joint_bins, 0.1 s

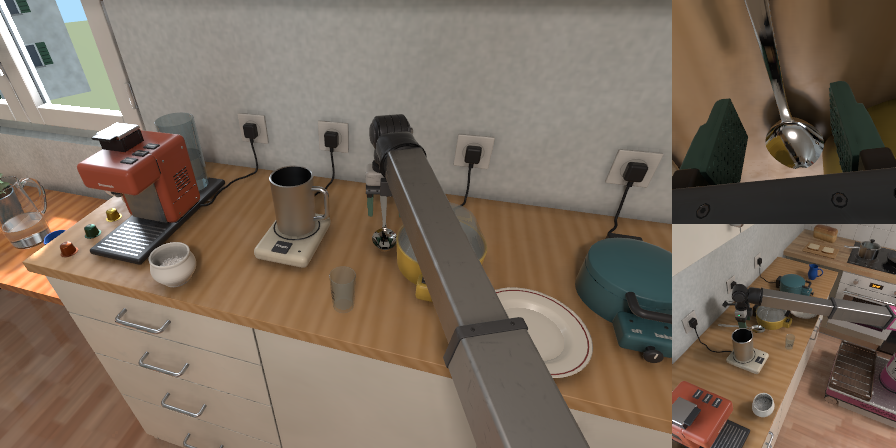R joints -27 100 323 351 1 -104 -165, 994 535 950, -8 -2 -100, 21 -98 0, 60. Camera 232 394 1479, 76 26 -60, 31 -95 -3

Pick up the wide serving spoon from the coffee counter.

128 127 130 130 129 122 128 92
